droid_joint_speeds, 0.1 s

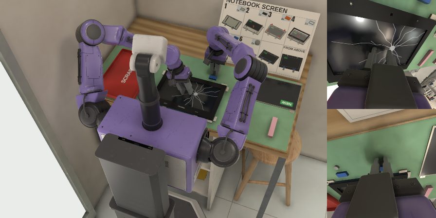R joints 123 5 42 69 -17 -81 63, 584 -66 32, 0 0 -100, -2 -100 0, 13. L joints 140 21 44 115 -24 -46 64, 422 17 36, 0 -33 -94, -1 -94 33, 29. Torso joints 638. Base. Camera -566 -350 1228, 56 28 -78, 38 -92 -6

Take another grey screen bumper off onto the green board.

[0.00, -0.01, -0.01, -0.01, 0.01, 0.00, -0.01, 1.00, 0.00, 0.00, 0.00, 0.00, 0.00, 0.00, 0.00, 0.68, 0.000, 0.000, 0.000, 0.00]
